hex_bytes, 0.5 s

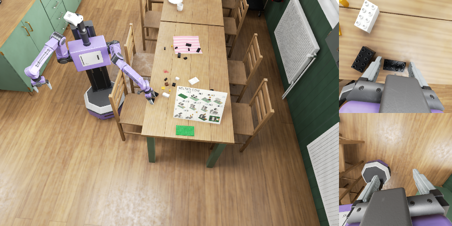R -994 1472 1175, 0 100 0, -94 0 -35, 94. L -88 1657 1225, 34 94 -6, -17 0 -99, 76. Base. Camera 2431, 3 84 55, 100 -4 0

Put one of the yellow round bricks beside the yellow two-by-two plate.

8008008008008008000008BD3126CE8517BC6FE9F3800800800
